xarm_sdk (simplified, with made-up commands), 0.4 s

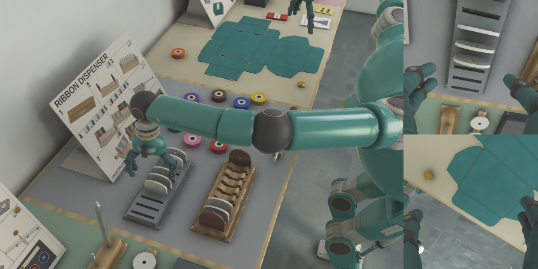R 380 -402 983, 0 0 -100, 57 -82 0, 126, tips 0 -75 146, 12 74 147, -12 74 147. L 653 396 893, 1 0 -100, -100 -9 -1, 91, tips 0 54 145, 12 -54 147, -12 -54 147. Base. Camera 285 1079 1750, 23 -69 -68, -95 -31 -1
right.set_servo_cartesian([379.6, -401.5, 983.2, -179.7, 0.0, 34.9])
right.set_gripper_position(850)
right.move_thumb(0.0, -74.9, 145.6)
right.move_index(11.5, 73.7, 146.7)
right.move_middle(-11.5, 73.7, 146.7)
left.set_servo_cartesian([652.8, 396.1, 892.9, -179.5, 0.1, -85.1])
left.set_gripper_position(613)
left.move_thumb(0.0, 53.8, 145.5)
left.move_index(11.5, -54.2, 146.6)
left.move_middle(-11.5, -54.3, 147.0)
base.move(0.0, 0.0, 0.0)

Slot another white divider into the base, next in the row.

right.set_servo_cartesian([379.5, -401.5, 983.2, -179.7, 0.0, 34.9])
right.move_middle(-11.5, 73.6, 146.8)
left.set_servo_cartesian([652.5, 396.6, 874.8, -179.2, -0.3, -85.1])
left.set_gripper_position(615)
left.move_thumb(0.0, 53.9, 145.4)
left.move_index(11.5, -54.5, 146.8)
left.move_middle(-11.5, -54.6, 147.0)
